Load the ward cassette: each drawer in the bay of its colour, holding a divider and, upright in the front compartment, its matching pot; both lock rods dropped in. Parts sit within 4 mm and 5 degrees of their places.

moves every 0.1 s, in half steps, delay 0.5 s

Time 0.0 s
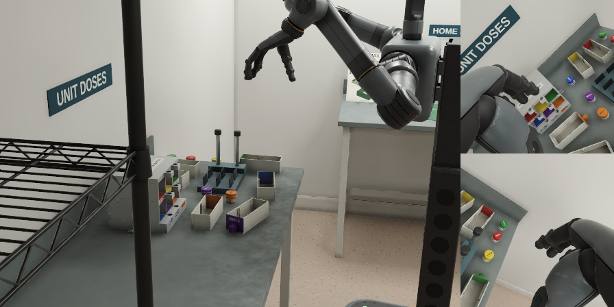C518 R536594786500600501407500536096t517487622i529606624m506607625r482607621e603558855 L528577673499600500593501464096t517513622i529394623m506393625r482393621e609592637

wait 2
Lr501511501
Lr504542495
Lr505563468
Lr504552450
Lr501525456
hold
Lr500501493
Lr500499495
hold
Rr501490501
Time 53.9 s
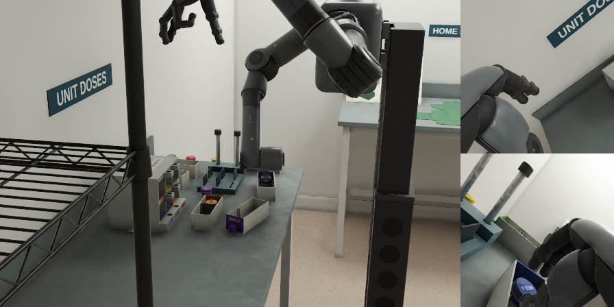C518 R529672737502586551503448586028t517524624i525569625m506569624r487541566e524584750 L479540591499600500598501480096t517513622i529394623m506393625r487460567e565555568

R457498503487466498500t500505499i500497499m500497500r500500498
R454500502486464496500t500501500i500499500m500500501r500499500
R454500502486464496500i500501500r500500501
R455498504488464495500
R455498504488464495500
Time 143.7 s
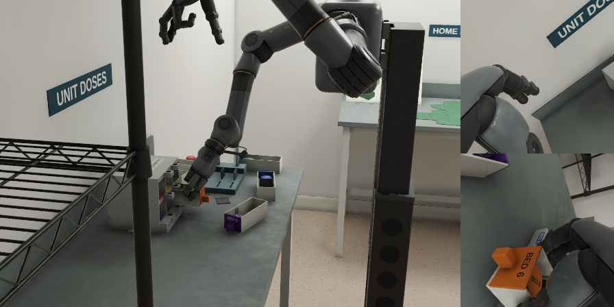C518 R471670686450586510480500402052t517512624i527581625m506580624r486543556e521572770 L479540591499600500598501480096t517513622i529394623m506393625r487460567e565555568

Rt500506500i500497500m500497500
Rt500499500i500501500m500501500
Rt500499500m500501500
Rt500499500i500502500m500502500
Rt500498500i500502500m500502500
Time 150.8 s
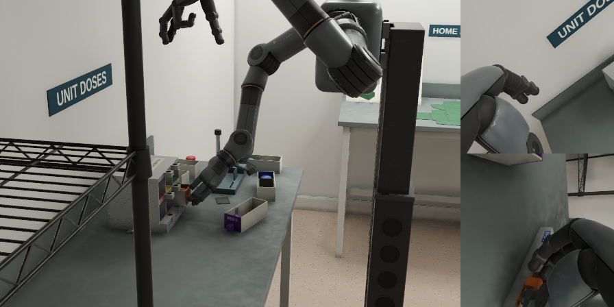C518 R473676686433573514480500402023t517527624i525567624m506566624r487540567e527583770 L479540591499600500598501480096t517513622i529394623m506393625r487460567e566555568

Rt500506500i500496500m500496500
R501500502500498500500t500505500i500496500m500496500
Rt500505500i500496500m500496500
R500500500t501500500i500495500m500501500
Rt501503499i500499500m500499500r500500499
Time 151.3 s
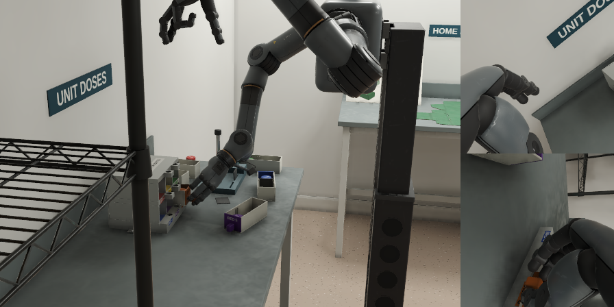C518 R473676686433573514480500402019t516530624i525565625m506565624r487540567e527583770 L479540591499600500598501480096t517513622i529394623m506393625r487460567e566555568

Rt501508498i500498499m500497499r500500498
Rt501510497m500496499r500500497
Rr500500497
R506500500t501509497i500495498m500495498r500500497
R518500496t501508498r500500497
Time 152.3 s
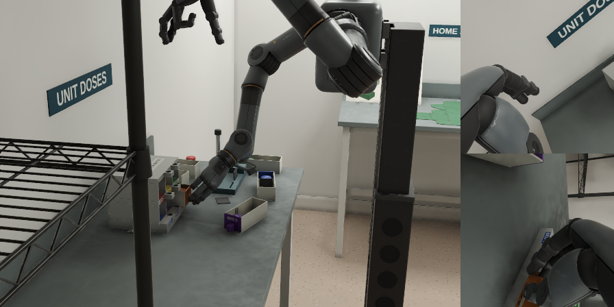C518 R474676686433573514480500402009t517535623i525561624m506561625r487540563e527583770 L479540591499600500598501480096t517513622i529394623m506393625r487460567e566555568

Rr500501498
hold
hold
Rt500504499i500498500m500498500
Rt500499500i500499500m500499500r500499501
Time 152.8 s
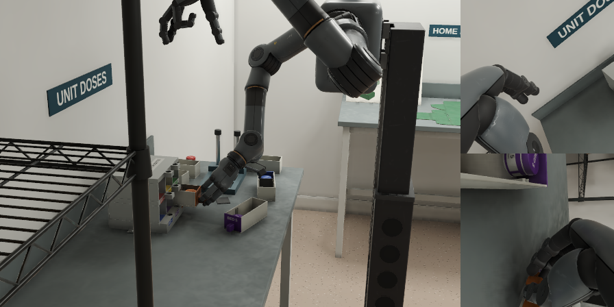C518 R482676685433573514480500402009t516535624i525560625m506561625r487540559e528584770 L479540591499600500598501480096t517513622i529394623m506393625r487460567e565555568

Ri500501500m500501500
Rt500499500i500502500m500502500
Rt500498500i500503500m500503500
Rt500497500i500503500m500503500
Rt500494500i500504500m500504500r500500503
Rr500500505
Rr500499506
Rt501499500r500500505
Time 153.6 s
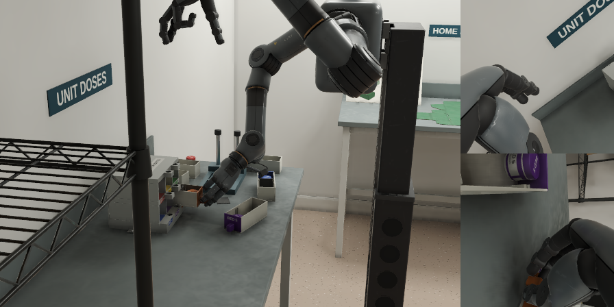C518 R483676684433573514480500402013t516533624i525562625m506562625r487540558e528584770 L479540591499600500598501480096t517513622i529394623m506393625r487460567e565555568

hold
Rr500501502
hold
Rr500500501
hold
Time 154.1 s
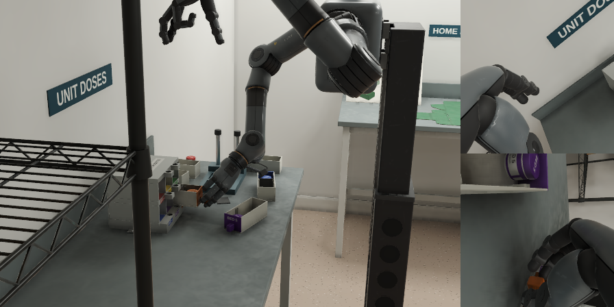C518 R482676684433573514480500402023t516527624i525566625m506567625r487540563e528584770 L479540591499600500598501480096t517513622i529394623m506393625r487460567e565555568

hold
R512488498t500496500i500505500m500504500
R522476497499500498500t500490500i501510500m500510500
R520466498t500485500i501515500m500515500
R511460501499504498500t500483500i502517500m500517500e487474513
R497448509494506496500t500482500i502517500m500517500e487464523
R484438522489510491500t500482499i502517499m500517499e491458539
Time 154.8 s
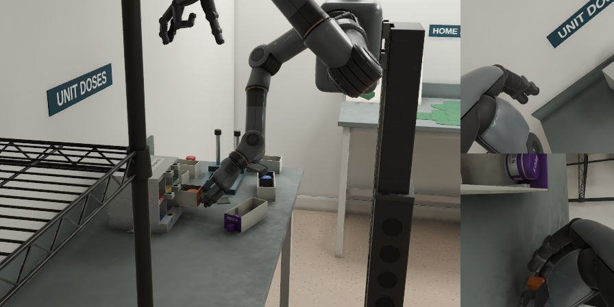C518 R483676684433573514480500402024t517527624i525567625m506567625r487540567e528584770 L479540591499600500598501480096t517513622i529394623m506393625r487460567e565555568

R468446544486512490500t500482498i501514500m500517499e505460553
R460466564486514490500e515468560
R458492566487512492500t500493499i500504500e523488551
R463512556487510492500i500503499m500502500
R476526535490508495500i500502499
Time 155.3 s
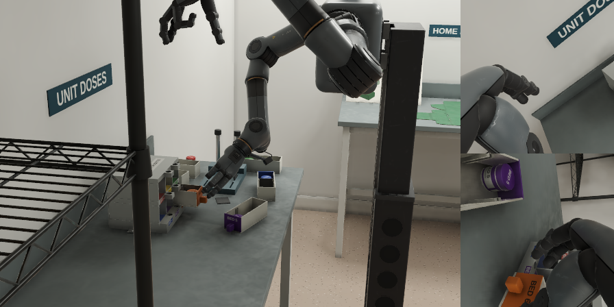C518 R485665685435575513477498403069t517504624i527590625m506590625r487540567e526578774 L479540591499600500598501480096t517513622i529394623m506393625r487460567e565555568

R488532516493506498500
R497522503497502499500
hold
hold
hold
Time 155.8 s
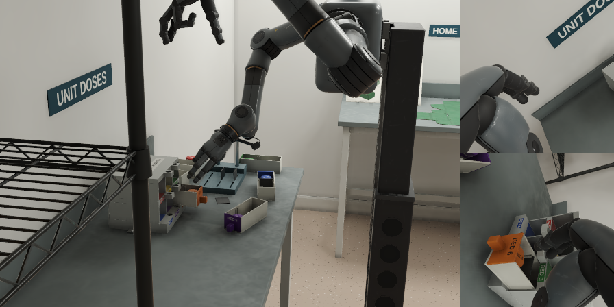C518 R476661700444582510466488407096t517489622i529602625m506604624r487540567e530572788 L479540591499600500598501480096t517513622i529394623m506393625r487460567e565555568

R499504498498498501500
R499508496498496501500
R499512496498496501500
R499512496498496501500
R499512498
R498510501
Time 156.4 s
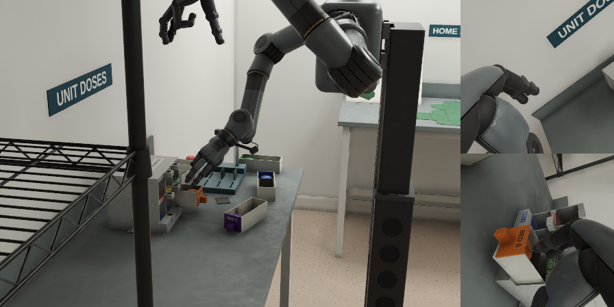C518 R475665701445583510465487407096t517489623i528600626m506604624r487540567e533577788 L479540591499600500598501480096t517513622i529394623m506393625r487460567e565555568

R498506501
R496502501
R496500501
R494500500i501505498
R494500500i501506498
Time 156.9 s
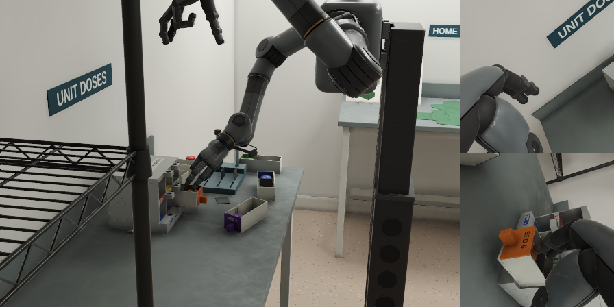C518 R475667700444582507468485407096t517489623i528600626m506604624r487540567e534580788 L479540591499600500598501480096t517513622i529394623m506393625r487460567e565555568

Ri501507498
R498496501
R498490501i500502499
R501482502e491482505
R503480501i500498501e489478506
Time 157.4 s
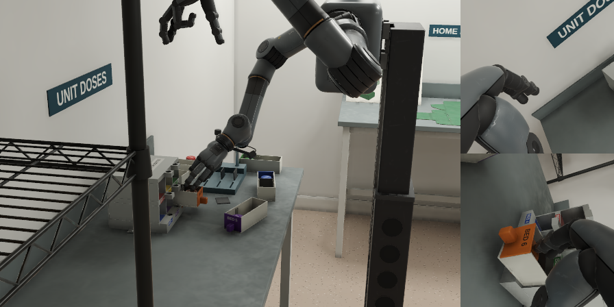C518 R474668700444582506468485407096t517489623i528600625m506604624r487540567e535581787 L479540591499600500598501480096t517513622i529394623m506393625r487460567e565555568

R501486502
hold
R500500500
hold
Rt500502500i500496500m500497500
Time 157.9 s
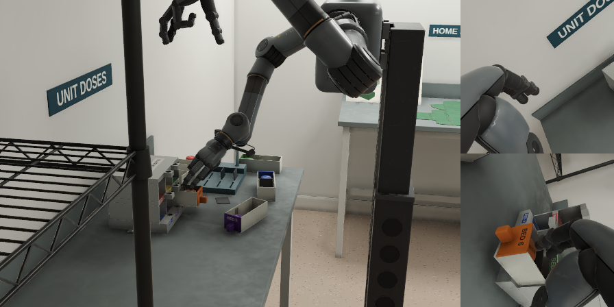C518 R473666700444582506468485407096t517489623i529605624m506604624r487540567e534579788 L479540591499600500598501480096t517513622i529394623m506393625r487460567e565555568

R508492498501498497500t500507501i499491500m500491500
R519486494503494497500t500508501i499489500m500488500
R538490488505492496500t500507501i500495500m500495500
R553502483507490496500t500505500i500496500m500495500
R561520480509488495500t500504500e487492487
R557538481510488492500t500504500
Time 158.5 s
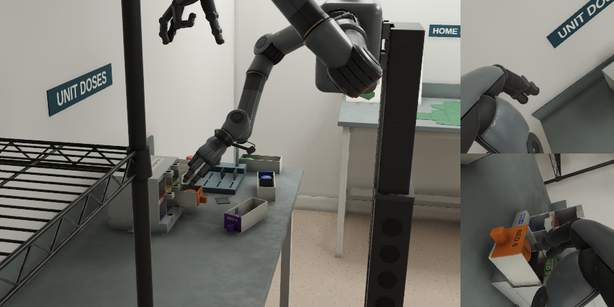C518 R473664700444583507468485407094t517491623i528600625m506603624r487540567e533577788 L479540591499600500598501480096t517513622i529394623m506393625r487460567e565555568

R542550486510488492500t500503500i500498500m500498500
R525556492509490495500t500501500i500499500m500499500
R510548497505492496500t500501500i500501500
R504536501503494497500i500501500
R501520502
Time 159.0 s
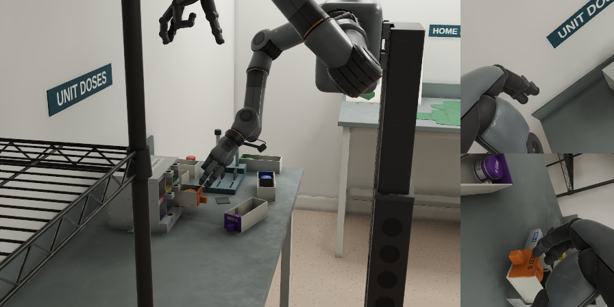C518 R484664696446584506475491404075t517500624i528591625m506592624r487540567e530573787 L479540591499600500598501480096t517513622i529394623m506393625r487460567e565555568

hold
hold
hold
hold
R496500501501500502500
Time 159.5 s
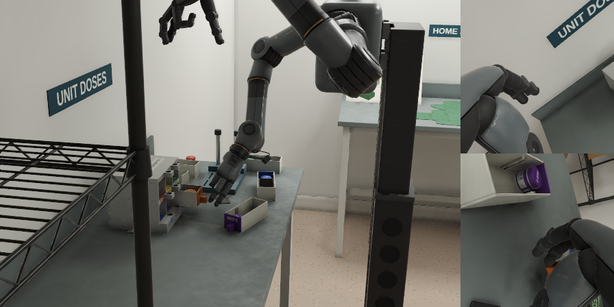C518 R490678694450586508483499401072t517503624i528591625m506591624r487540567e530579782 L479540591499600500598501480096t517513622i529394623m506393625r487460567e565555568

R494500500501500504500
R496500499501500504500
R496498499501500504500
R496498501
R496500501501500502500
R496500501499500504500
R496500499e499500496
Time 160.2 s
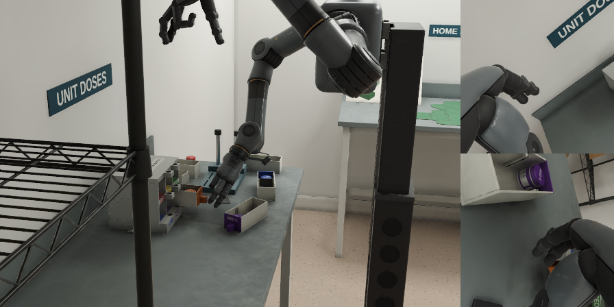C518 R490678695449585508483499401071t517503624i528591625m506591624r487540567e531580782 L479540591499600500598501480096t517513622i529394623m506393625r487460567e565555568

R494500502501502504500e496498495
R494500500e499500496
R496500499501500502500e500502500
R496500499501500504500e500502500
R496500501501500504500e502502499
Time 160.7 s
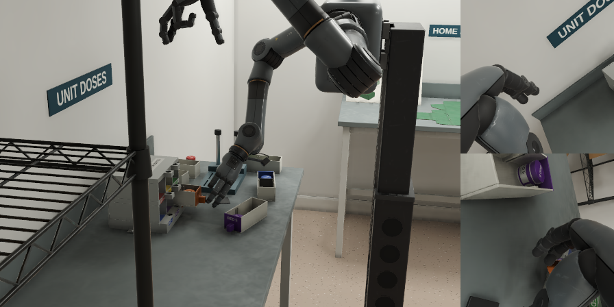C518 R488678695446584509483499401071t517503624i528591625m506591624r487540567e531581782 L479540591499600500598501480096t517513622i529394623m506393625r487460567e565555568

R496500501e502502499
R496500501499500503500e502502499
R496500501499500504500
R496500499501500504500
R496500499501500504500
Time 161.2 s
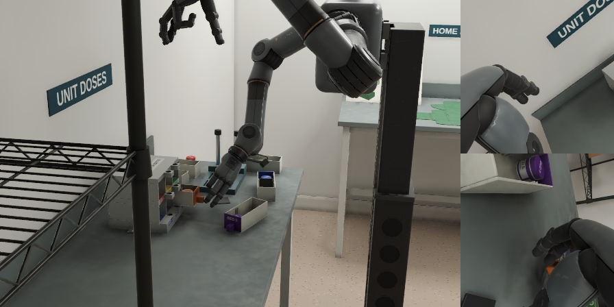C518 R487678695444582510482500402071t517503624i528591625m506591624r487540567e531581781 L479540591499600500598501480096t517513622i529394623m506393625r487460567e565555568

R496500501
R494500502501500502500
R494500502501500504500
R496500501
R496500501499500504500
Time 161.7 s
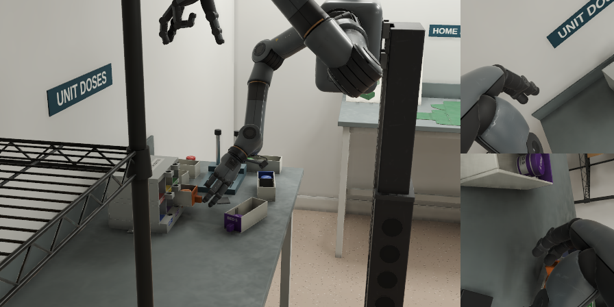C518 R486678695441580510483499402071t517503624i528591625m506591624r487540567e531581781 L479540591499600500598501480096t517513622i529394623m506393625r487460567e566555568

R496500499
R496500501501502504500
R496500501
R496500501501500502500
R494500500501500504500
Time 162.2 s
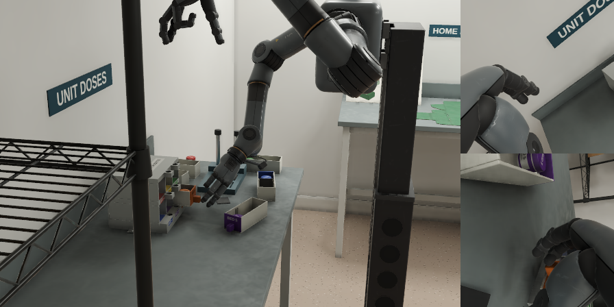C518 R484678695439579510483500401071t517503624i528591625m506591624r487540567e531582780 L479540591499600500598501480096t517513622i529394623m506393625r487460567e566555568

R494500500
R496500501501500504500
R496500501
R496500499499500503500
R496500499499500503500
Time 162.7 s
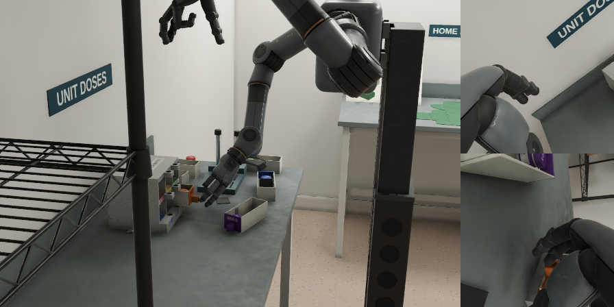C518 R483678695437577511482499402071t517503624i528591625m506591624r487540567e532583780 L479540591499600500598501480096t517513622i529394623m506393625r487460567e566555568

R496500501501500504500
R496498501501500504500
R496500499501500504500
R496500499
hold
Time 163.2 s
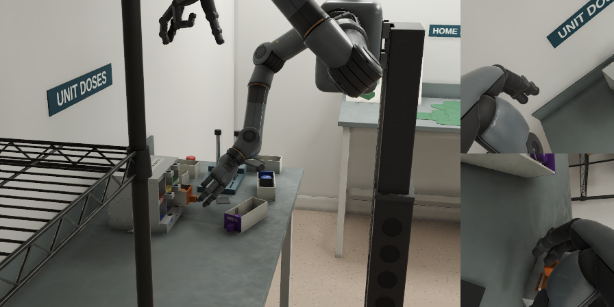C518 R482678695435575511482499402071t517503624i528591625m506591624r487540567e532583780 L479540591499600500598501480096t517513622i529394623m506393625r487460567e566555568

hold
hold
R497500503499500503500
hold
R497500503
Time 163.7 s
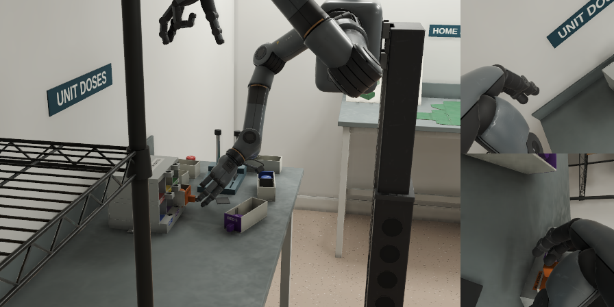C518 R480678695432573512482500402071t517503624i528591625m506591624r487540567e532584779 L479540591499600500598501480096t517513622i529394623m506393625r487460567e566555568

R494500502
R494500502
R496500501
R496500501
R494500502
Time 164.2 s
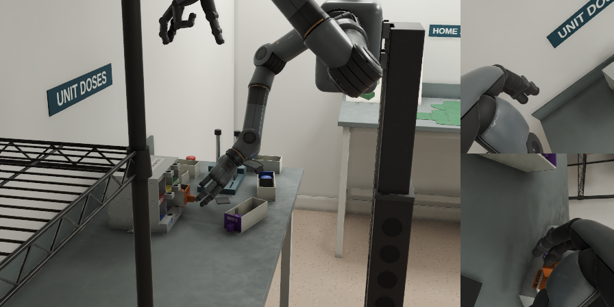C518 R480678696432572512482499402071t517503624i528591625m506591624r487540567e532584779 L479540591499600500598501480096t517513622i529394623m506393625r487460567e566555568

R494500502
R494500502
R496500501
R496500501
R497500503
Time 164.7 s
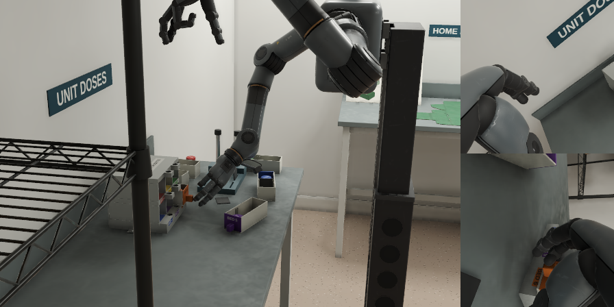C518 R478678696432572512482499402071t517503624i528591625m506591624r487540567e532584779 L479540591499600500598501480096t517513622i529394623m506393625r487460567e566555568

R497500503
R494500502
R494498502
R496498501
R494500502
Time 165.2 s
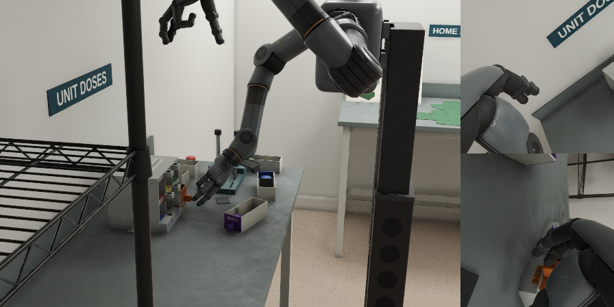C518 R477678697432572512482499402071t517503624i528591625m506591624r487540567e532584779 L479540591499600500598501480096t517513622i529394623m506393625r487460567e566555568

R494500502
R497500503
R497500503
R494500502
R494500502
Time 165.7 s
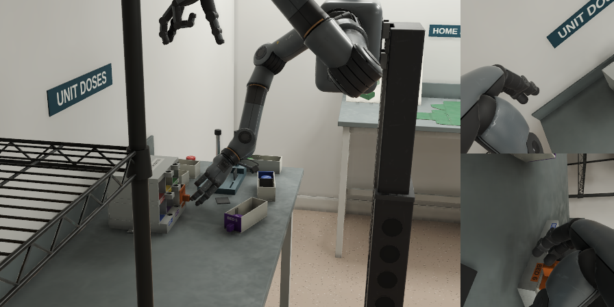C518 R476678697432572512482499402071t517503624i528591625m506591624r487540567e532584780 L479540591499600500598501480096t517513622i529394623m506393625r487460567e566555568

R496500501e493494498
R496500501
R496500501
R496500501
R497500503
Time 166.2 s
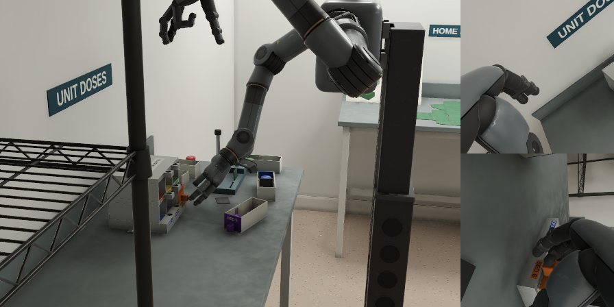C518 R475678698432572512482499402071t517503624i528591625m506591624r487540567e532584780 L479540591499600500598501480096t517513622i529394623m506393625r487460567e566555568

R497500503
R495500504
R494500502
R494500502
R496500501
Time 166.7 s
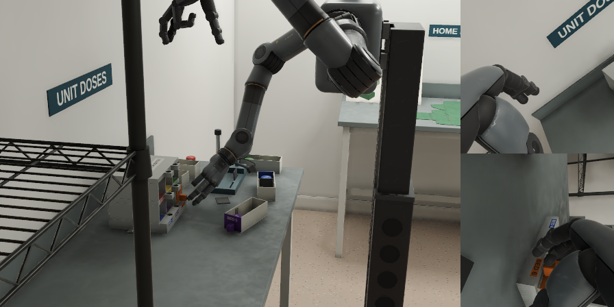C518 R474678698432572512482499402071t517503624i528591625m506591624r487540567e531584779 L479540591499600500598501480096t517513622i529394623m506393625r487460567e565555568

R496500501
R496500501
R496500501
R496500501
R497500503
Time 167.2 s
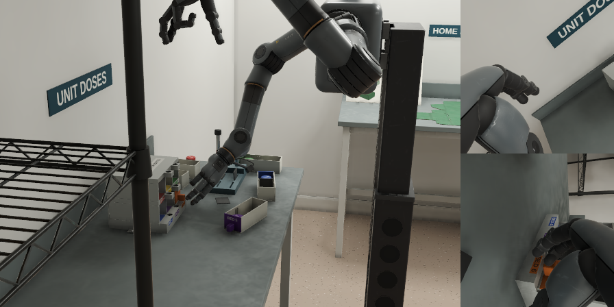C518 R472678699432572512482499402071t517503624i528591625m506591624r487540567e531584779 L479540591499600500598501480096t517513622i529394623m506393625r487460567e565555568

R495500504
R495500504
R496500501
R496500501
hold
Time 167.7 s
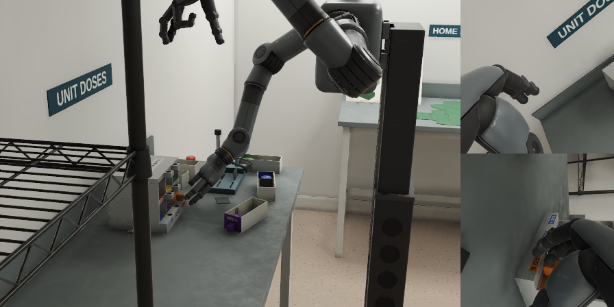C518 R471678699432572512482499402071t517503624i528591625m506591624r487540567e531584779 L479540591499600500598501480096t517513622i529394623m506393625r487460567e565555568

hold
hold
hold
hold
hold
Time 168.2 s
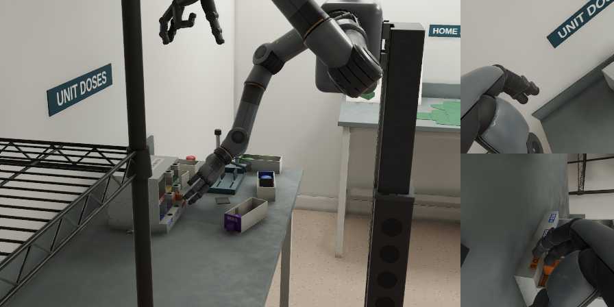C518 R470678699432572511482499402071t517503624i528591625m506591624r487540567e532584779 L479540591499600500598501480096t517513622i529394623m506393625r487460567e565555568

R508496491498504494500
R522494482499506492500
R539492483
R545486490501502504500e496488506
R534476495e494484508
R518470496
R506466500
R502466499
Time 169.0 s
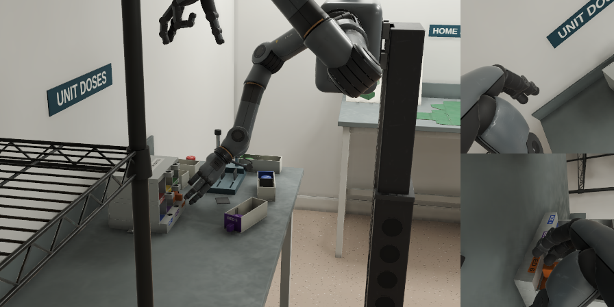C518 R471677698434574512481499402071t517503624i528591625m506591624r487540567e531583779 L479540591499600500598501480096t517513622i529394623m506393625r487460567e565555568

R499478498
R500492500
hold
hold
B500500499
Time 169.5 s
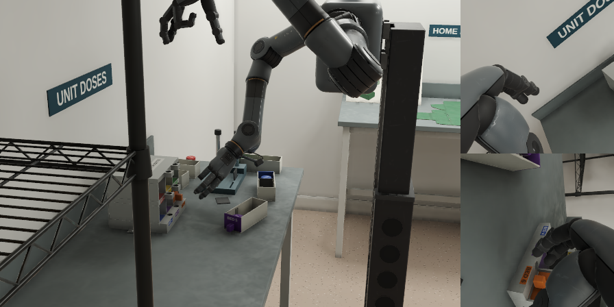C518 R479671696433573513480499402071t517503624i528591625m506591624r487540567e529579781 L479540591499600500598501480096t517513622i529394623m506393625r487460567e565555568

B502500492
B506500477
L497500503 B511500459
R496502506500500500500 B514499445
B517499436
L495500509 B518499430
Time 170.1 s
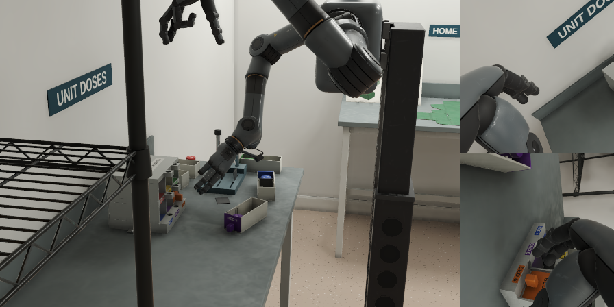C518 R479668696433573514479499402071t517503624i528591625m506591624r487540567e529577782 L479540591499600500598501480096t517513622i529394623m506393625r487460567e565555568

B519499429
L503498501 B518499432
B516499439
B513499449
L503500498 B510499463
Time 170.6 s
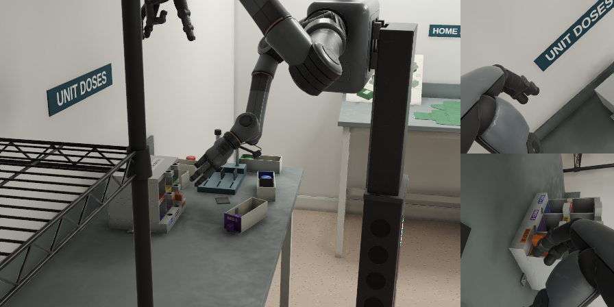C518 R476668715436573524465500406071t517503624i528591625m506591624r487540567e538577793 L459540611499600501594501465096t517513622i529394623m506393625r487460567e541555576

L503500495 B506500480
R502498496
R502498493 L506498489
hold
hold
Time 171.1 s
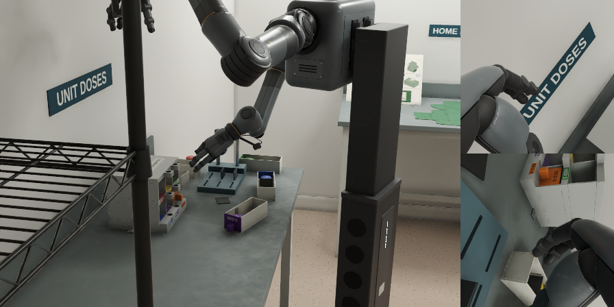C518 R476668746443573538444499417071t517503624i528591625m506591624r487540567e555577807 L435540650500600500583500444096t517513622i529394623m506393625r487460567e507554595

L498500504
hold
hold
hold
hold
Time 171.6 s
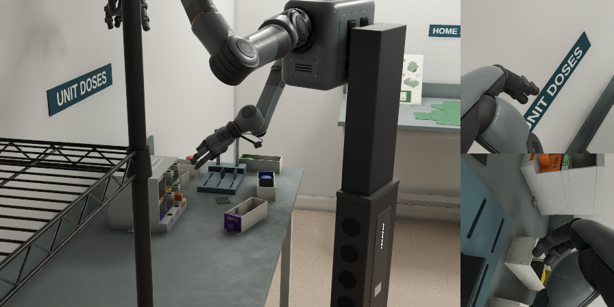C518 R477668750445573540441499419071t517503624i528591625m506591624r487540567e557577808 L433540654499600501581501441096t517513622i529394623m506393625r487460567e502555598

hold
R499488501497504497500 L515494502500506500500t500495501i500504501m500505500
R498474504493508493500 L535490506500514500500t500490502i499510501m500511500
R498458504491512487500 L560494510500522500500t500487502i499511501m500512500
R500446503488516484500 L579500512500528500500t500488501i499512500m500512500e522522494
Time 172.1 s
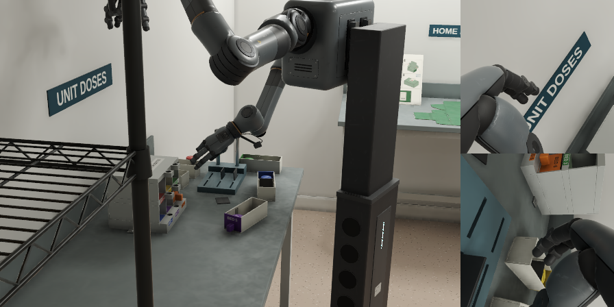C518 R476668750445573540441499419071t517503624i528591625m506591624r487540567e557577808 L433540655500600500581501441096t517513622i529394623m506393625r487460567e502555598

R501436507485520481500 L587506512500532500500i499511500m500512500e535518487
R501430513482522481500 L587510512499534499500i499511500m500512500e542510483
R502430520481522482500 L567516512499534499500t500497498i500505500m500505500e532512490
R502432526480522481500 L541522512500534497500t500492499i500505500m500505500e519518497
R500438535478522482500 L515528516501534499500t500497500i500502500
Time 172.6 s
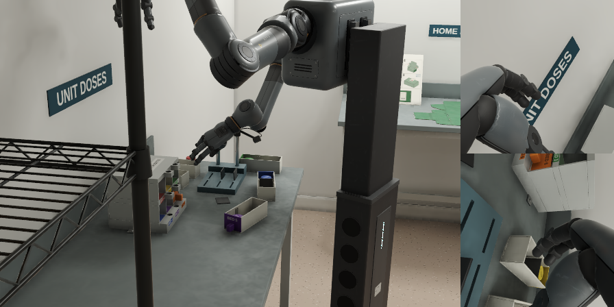C518 R476664751449576540438499422071t517503624i528591625m506591624r487540567e556572810 L438539655499600501577501436090t517507623i528402625m506401625r487460567e503557599

R500444541478522482500 L496536520501534499500t500485499i499510499m500510498r500500498
R502450550478522485500e525434521 L486544529499534499500t500497500i500501500m500501500r500500501
R506456557478522485500e532436520 L481550542499534499500t500489499i500505499m500504499r500500499
R510468564477522486500 L478556558500534500500t500503500i500496500m500496501r500500501
R510478570477522486500 L478562574501534501500
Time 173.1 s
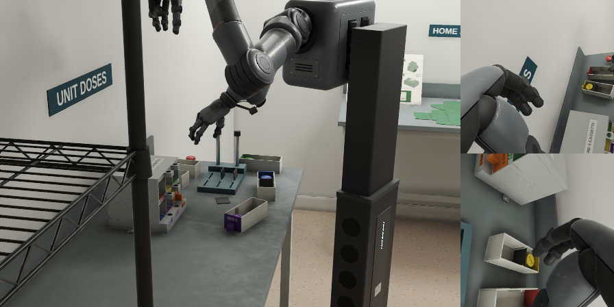C518 R478645755473590533423500437071t517503624i528591625m506591624r487540567e555554816 L459542659499600500552501414061t517494624i527416625m506416625r487460567e511562596

R508488565478520488500 L484566583501532501500
R507496556481516491500 L489566586500532500500m500499500
R504506540486512494500 L496568585500530500500
R502510526492510497500 L502570582503530500500
R502508511496506498500 L513574580503530500500
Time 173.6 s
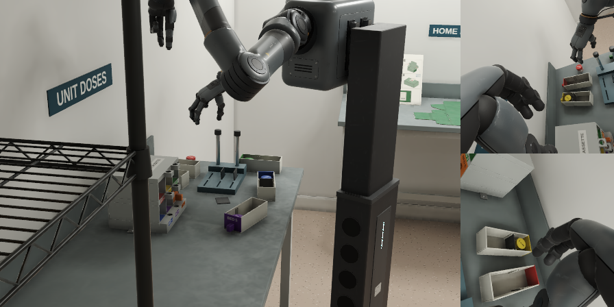C518 R480633768491598517411500454071t517503624i528591625m506591624r487540567e563539821 L455555668500600500522500402045t517483623i526422624m506422624r487460566e508563597

L521576576501530501500
L531580569501532501500
L535582562503532500500
L541584554503532500500
L547586546503534500500
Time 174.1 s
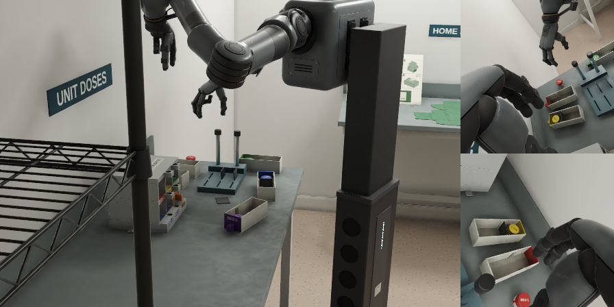C518 R482633780500600502406500467071t517503624i528591625m506591624r487540567e570534824 L453573691500600499493500400052t517488623i527419624m506419624r487460567e498557601

L554588535503534500500
L558588525503532500500
L560588515501532501500
L563588507501532501500
L565586497503532500500
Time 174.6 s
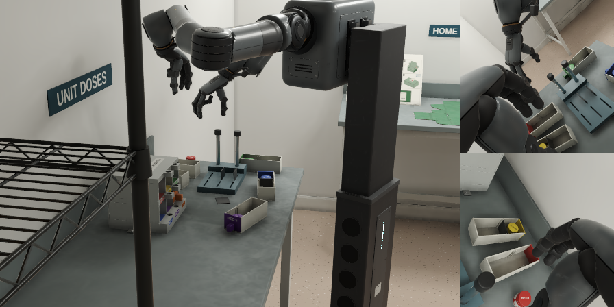C518 R482633781500600501405500468071t517503624i528591625m506591624r487540567e570535824 L461595708500600499464499407052t517488623i527419624m506419624r487460567e488549607

L565586492503532500500
L564586487501532501500
L559588484500532500500
L543594488500532500500
L524600494500534500500
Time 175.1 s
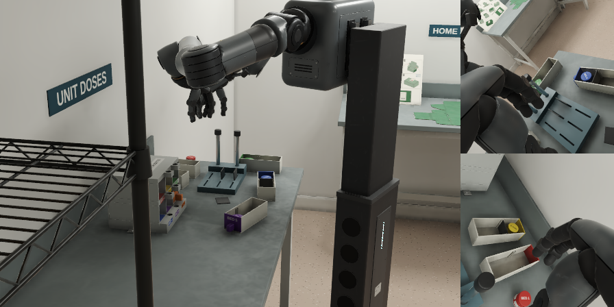C518 R482633781500600501405500467071t517503624i528591625m506591624r487540567e570535824 L476619714500600500438500422052t517488623i527419624m506419624r487460567e484562613

L511596501500534500500
L503584503500530500500
L500564503501522501500
L501544501501516501500
L501522499
